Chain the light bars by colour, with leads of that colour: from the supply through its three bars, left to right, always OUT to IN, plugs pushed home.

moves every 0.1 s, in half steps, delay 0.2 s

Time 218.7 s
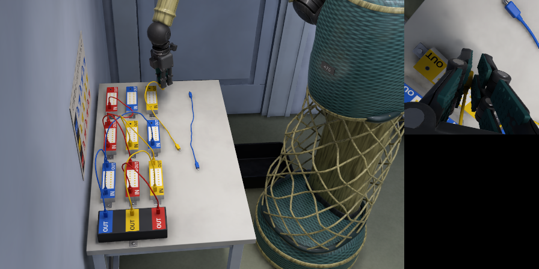C543 R473781635502600502554500416011e510627694

R469504433486520528500e490484420
R470506437489520525500e488496431
R472506438490518523500e481516467
R470506437492518525500e471546512
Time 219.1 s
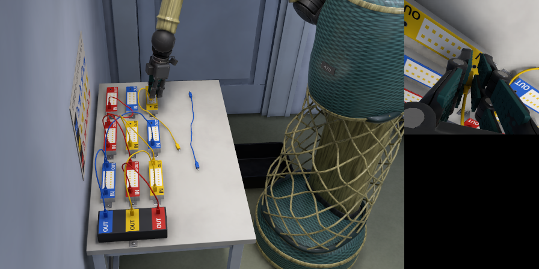C543 R465782620480598492538500407011e508624677

R458504423493516523500e465556504
R447504411493514520500e465550467
R454506419495508514500e473534449
R469508441e482522457
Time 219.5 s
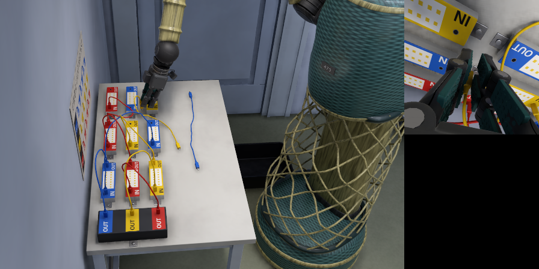C543 R457783605464593491525500403011e502633674

R487504470e490512475
R497502492e497506492
R500500497500500500500e500502500
hold
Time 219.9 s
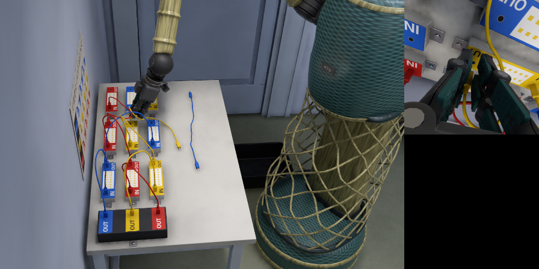C543 R451785595460591490523500403011e499636668

hold
hold
hold
R501502498
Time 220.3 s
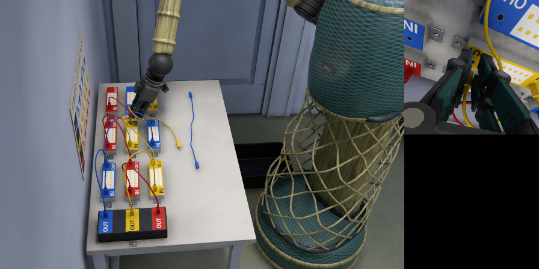C543 R451785594460591490523500403011e499636667

R501504496
R500508494
R500510497
R500510500
